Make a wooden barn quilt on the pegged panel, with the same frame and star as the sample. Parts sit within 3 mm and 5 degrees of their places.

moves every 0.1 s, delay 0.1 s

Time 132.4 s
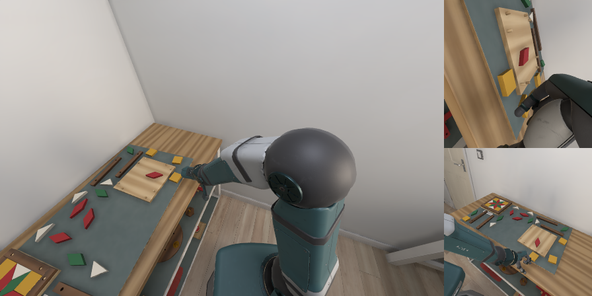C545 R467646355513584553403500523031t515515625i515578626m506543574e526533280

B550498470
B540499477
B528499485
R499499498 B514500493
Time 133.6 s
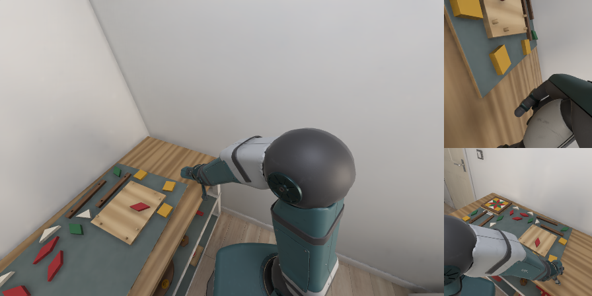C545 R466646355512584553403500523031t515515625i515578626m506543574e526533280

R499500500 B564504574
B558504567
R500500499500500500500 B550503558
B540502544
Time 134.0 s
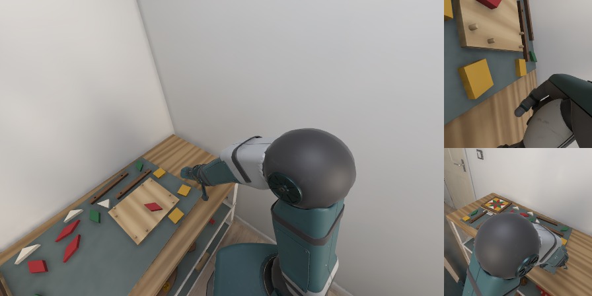C545 R466647355512584553403500522031t515515625i515578626m506543574e526533280

B527501529
R501499500 B513501514
hold
hold
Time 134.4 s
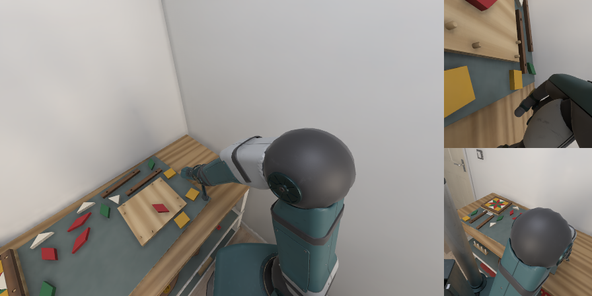C545 R466647355512584553403500523031t515515625i515578626m506543574e526533280

hold
hold
R482500511500498500500
R463500522500497500500
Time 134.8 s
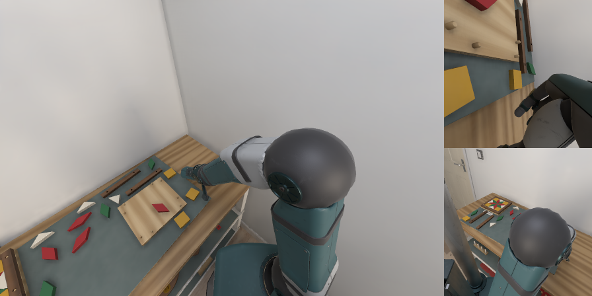C545 R466646355512584554403500522031t515515625i515578626m506543574e525534282

R448501530500496500500
R443500530501495500500
R440499529501494500500
R437499527501495500500
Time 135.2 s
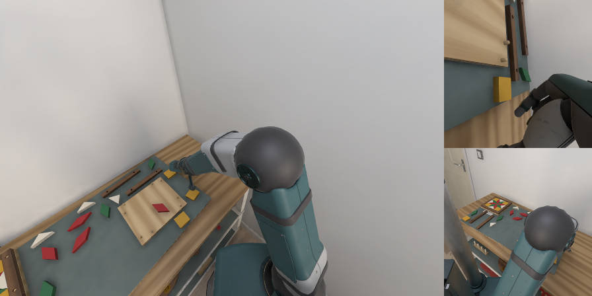C545 R445647367510583554401501517031t515515625i515578626m506543574e512542292

R436500525501495501500
R436500523502495501500
R435502521502495501500
R436506518501495500500
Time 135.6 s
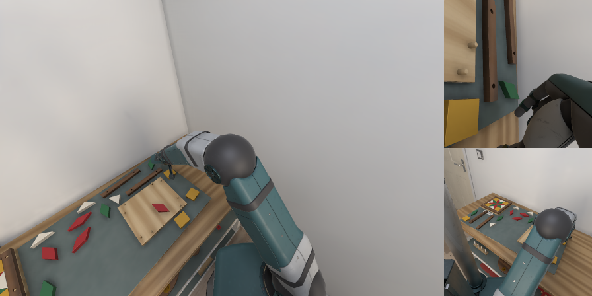C545 R419647378506583556400501510031t515515625i515578626m506543574e498556300

R448518513501496500500
R462528508501497501500
R480523503
R492509501501499501500
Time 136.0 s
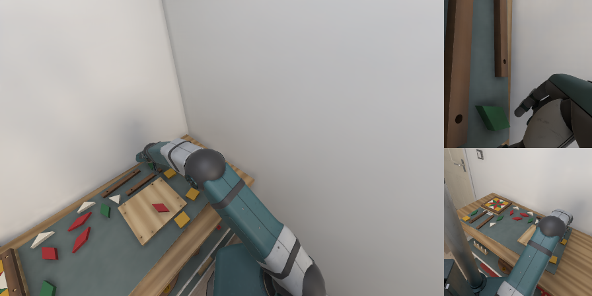C545 R401653383503583556400501505031t515515625i515578626m506543574e489569305

R499500499
hold
hold
hold
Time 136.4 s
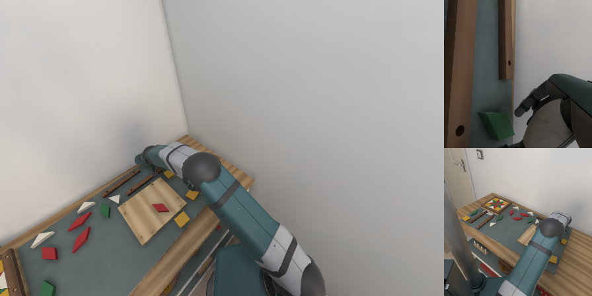C545 R399656383502582557400500504031t515515625i515578626m506543574e488571305

R500506499t500506500i500494500
R500512499
R500510499i500494500
R500504500t500505500i500494500
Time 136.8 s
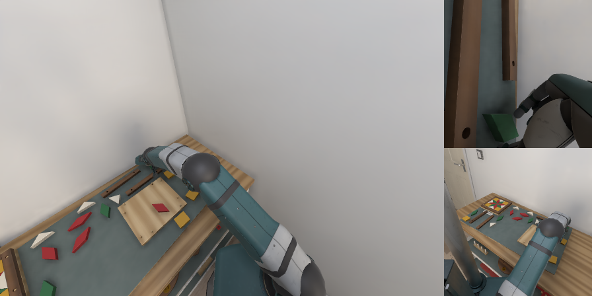C545 R399658383502582557400500504025t515519625i515574626m506543574e487572306

Rt500504500i500494500
Rt500504500i500493500
Rt500501499i500497499
R501500500499501500500t501504499i501495499m500500499
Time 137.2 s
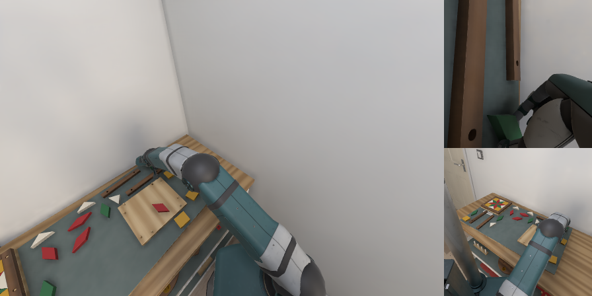C545 R399659383502582557400500504019t515522625i515569626m506543574e487573306

R500500500496503500500m500500497
R500499501492506501500t500506499i500495499
R499499502490509501500i500495499m500500497
R500499502489510502500
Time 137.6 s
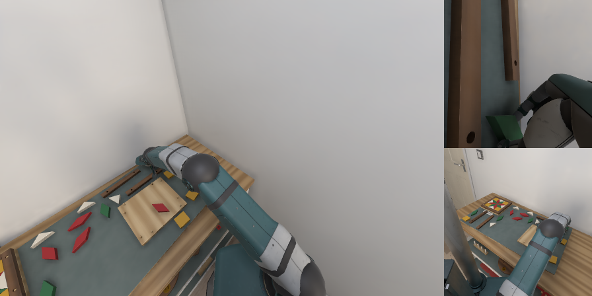C545 R399659383504585552400500508019t515522624i515568626m506543571e487574306

R500499502490510502500m500500498
R500497502491509502500
R500488502
R500478499
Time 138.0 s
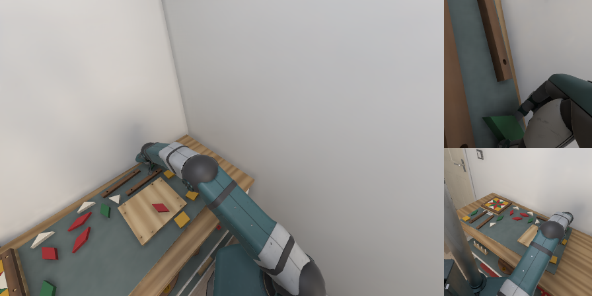C545 R399659383508592538402500522019t515522624i515568626m506543569e486576308

R503470487500498500500
R506471472501496499500
R510479457503493499500
R514490445504491499500
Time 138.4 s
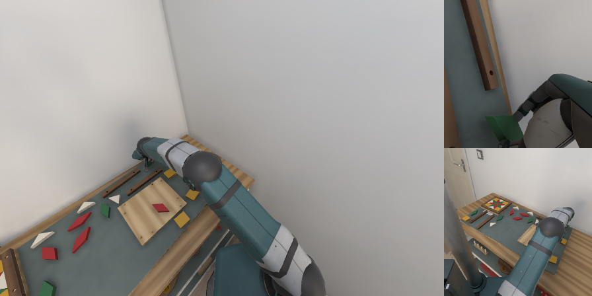C545 R400648376507592538402500520018t515522624i515568626m506543569e491563301

R517497440504490499500
R519499439504490499500
R522501440504489499500
R523503442504490499500
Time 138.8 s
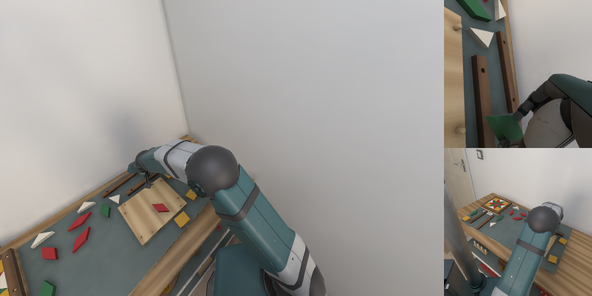C545 R406646355503590544400499507018t515522624i515568626m506543569e497552291

R522509449503491500500
R518515459503493500500
R511512476501496499500
R503505491500498499500
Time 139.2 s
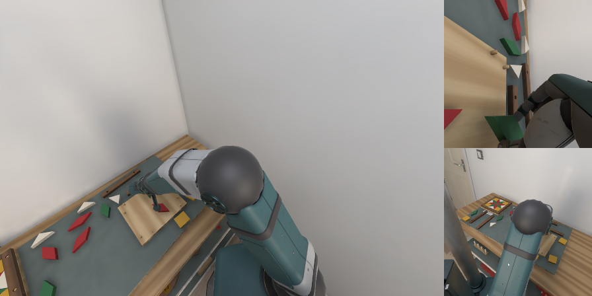C545 R416650333496587549400499493018t515522624i515568626m506543569e503543281

hold
hold
hold
R500502500
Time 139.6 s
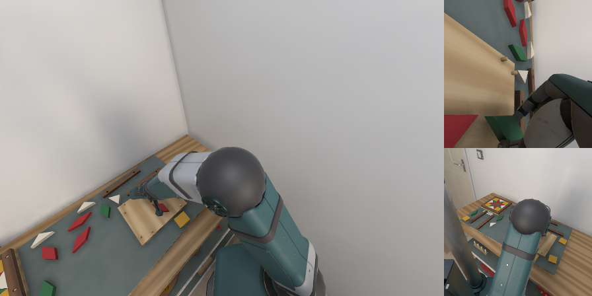C545 R416650333496587549400500492018t515522624i515568626m506543569e503543281

R499505500
R499509500
R499512500
R500511500
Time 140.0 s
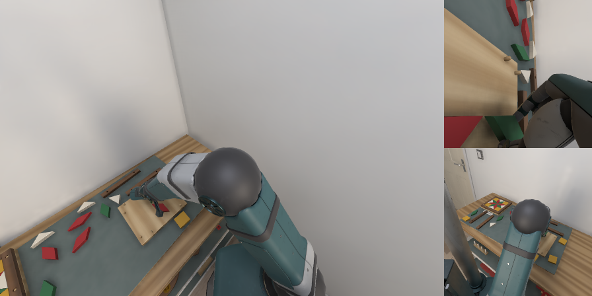C545 R416653333496587549400500492018t515522624i515568626m506543569e502544282

R500507500
hold
hold
hold
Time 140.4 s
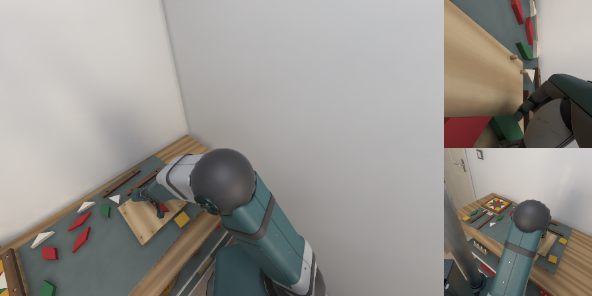C545 R416656333496587549400500492018t515522624i515568626m506543569e500545283

Rt501503500i500498500
Rt501500500i500499500
Rt500498500i500502500
Rt499496500i500504500
Rt499491500i500511500m500500501
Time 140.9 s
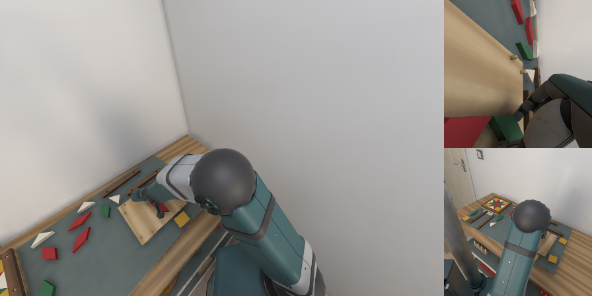C545 R416656333496587549400500492021t515521624i515570626m506543569e500545283

Rt500494500i500509500m500500502
Rt500497500i500505500m500500504
Rt501500500m500500504
hold
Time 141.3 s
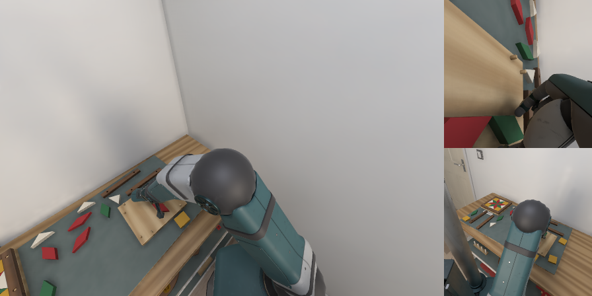C545 R416656333496587549400500492031t514515624i515579626m506543572e500545283

hold
R500496500m500500501
R500488500
R493481498501499501500
R481478496502496501500
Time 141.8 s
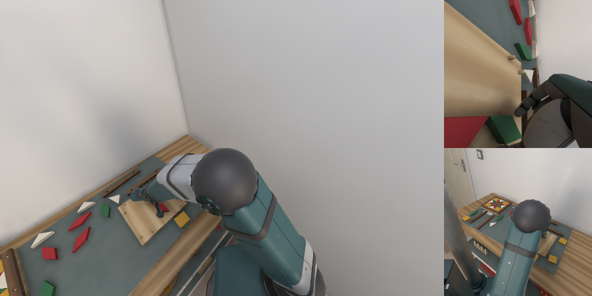C545 R416654333496587549400500492031t515515624i515578626m506543574e502544282

R466481492503493500500
R453490487505490500500
R446497483506488501500
R445500480506488502500
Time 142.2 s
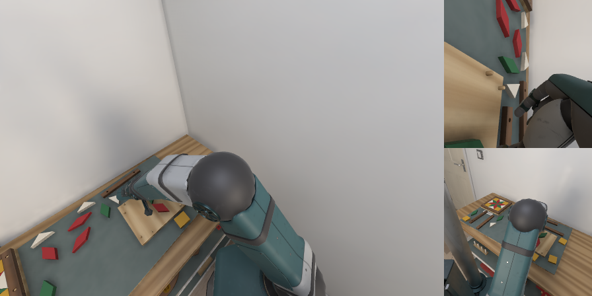C545 R400646329490584553402500481031t515515624i515578626m506543574e495548280

R446502477506489502500
R447506475506489502500
R454515476505490502500
R466526481504493502500
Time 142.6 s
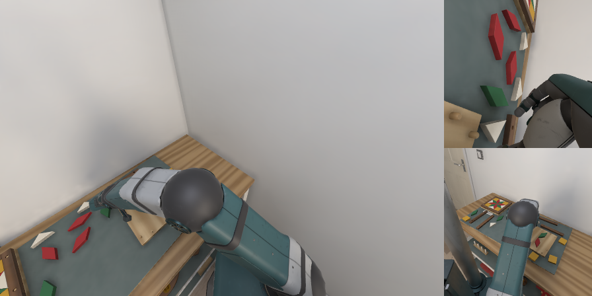C545 R380647321481580557405501467031t515515624i515578626m506543574e487555279

R480526488503495502500
R491515494
hold
hold
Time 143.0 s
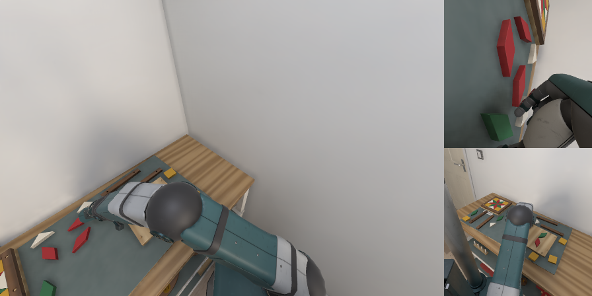C545 R371656316475577558408501460031t515515624i515578626m506543574e479563278

hold
R501507499t500505500i500494500
R501512499499501500500
R501511500t500505500i500493500
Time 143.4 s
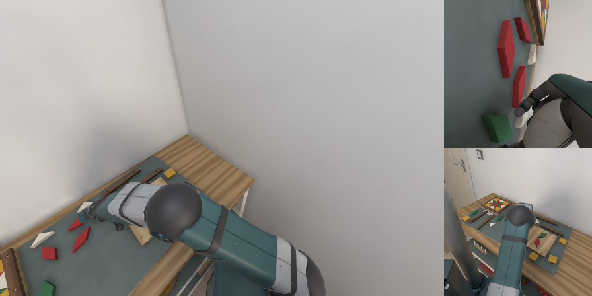C545 R371657316475577558408500460028t515517624i515576626m506543574e478565279

Rt500504500i500492500
Rt500504500i500492500
Rt500504500i500492499
Rt500501500i500496499
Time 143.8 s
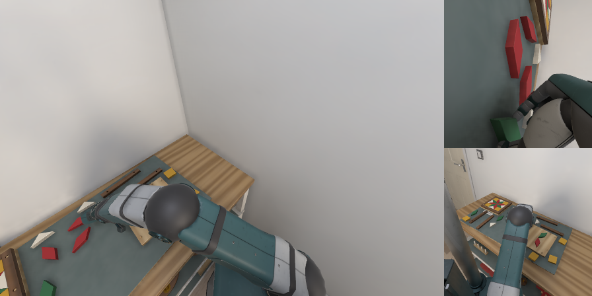C545 R371659316475578558408500461020t515521625i515568626m506543574e478565279

R500500500499500500500t500504499i501494498m500500498
R499499500496503498500i501495499m500500497
R499499501492506497500t500507499i501494499m500500497
R499499502489509496500t500506499m500500497
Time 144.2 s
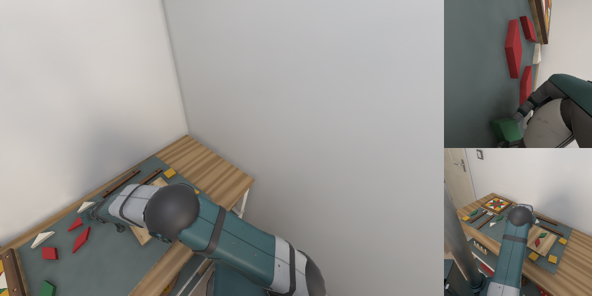C545 R371659316477579557407500462020t515520625i515566625m507543573e478565279

R499499502488510496500
R499499501488511497500
R499499501488511497500t501505499m500500498
R499499501488512498500
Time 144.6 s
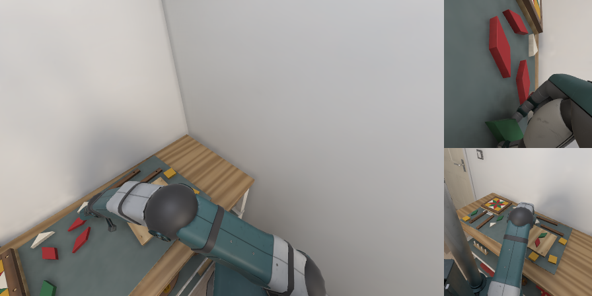C545 R370659316488588545403500476019t515521624i515566626m507543570e477567280

R499499502489512498500
R499499502490511499500
R499497502491510499500
R500487501495506500500
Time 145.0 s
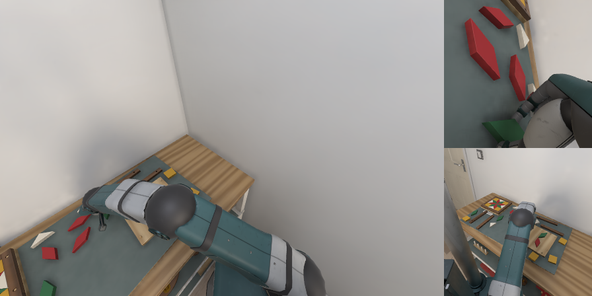C545 R370659316497595531400500492019t515521624i515566626m507544568e476569281

R500476500
R501476500
R503483500500500500500
R516486500501500500500
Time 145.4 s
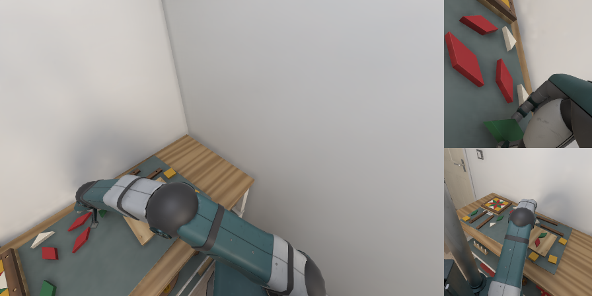C545 R370651316499596527400500497019t515521624i515566626m507544568e478566281

R533484499502499500500
R550487497503499500500
R559494496503499500500
R563499495504498499500
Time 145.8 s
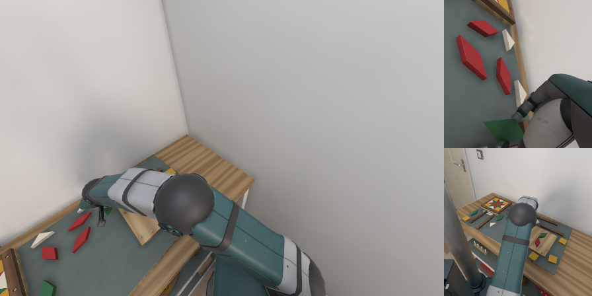C545 R382646316498595530400499496019t515521624i515566626m507544568e486555279

R564500494504498499500
R564501492504498499500
R562503491504499499500
R555509492503499500500
